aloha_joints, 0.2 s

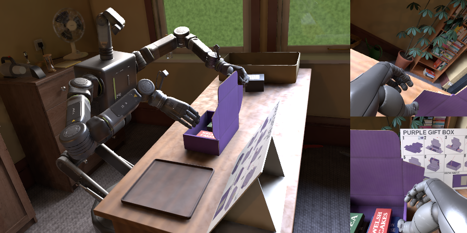R joints 78 54 -62 128 44 -75 104, 516 -133 942, 26 53 -81, 93 -37 6, 37, tips 15 21 124, 21 73 126, 4 73 125, -13 73 122, -28 73 109. L joints 126 58 -130 104 18 -11 161, 627 199 978, 35 -84 -42, -92 -38 1, 32, tips 15 -23 124, 21 -70 126, 4 -70 125, -12 -70 121, -27 -72 109. Torso joints 195. Base. Camera 933 -1063 1446, -42 80 -43, 90 41 -12
[2.192, 1.017, -2.262, 1.813, 0.321, -0.185, 2.802, 0.33, 0.015, -0.023, 0.124, 0.021, -0.070, 0.126, 0.004, -0.070, 0.125, -0.012, -0.070, 0.121, -0.027, -0.072, 0.109, 1.354, 0.948, -1.083, 2.241, 0.766, -1.301, 1.807, 0.38, 0.015, 0.021, 0.124, 0.021, 0.073, 0.126, 0.004, 0.073, 0.125, -0.013, 0.073, 0.122, -0.028, 0.073, 0.109, 0.195, 0.000, 0.000, 0.000]

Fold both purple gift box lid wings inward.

[2.189, 1.015, -2.262, 1.809, 0.320, -0.184, 2.804, 0.34, 0.015, -0.023, 0.124, 0.022, -0.070, 0.126, 0.004, -0.070, 0.125, -0.012, -0.071, 0.122, -0.027, -0.072, 0.109, 1.219, 1.154, -0.989, 2.283, 0.749, -1.063, 1.899, 0.34, 0.015, 0.023, 0.124, 0.021, 0.070, 0.126, 0.004, 0.070, 0.125, -0.013, 0.071, 0.122, -0.027, 0.072, 0.109, 0.194, 0.000, 0.000, 0.000]
